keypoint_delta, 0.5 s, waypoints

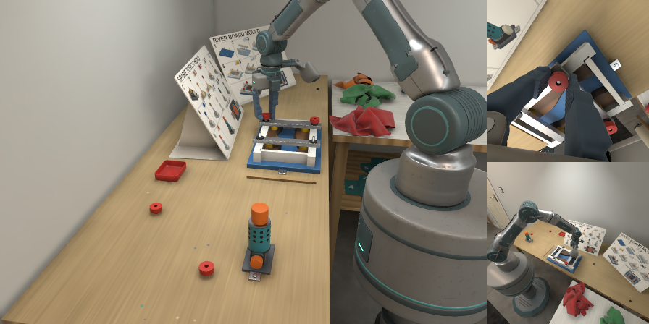R 90 518 1289, 1 100 0, 94 -1 35, 30. Base. Camera 598, 0 48 88, 100 0 0

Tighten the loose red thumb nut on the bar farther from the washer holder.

R501500493527499519473499481 B500500500
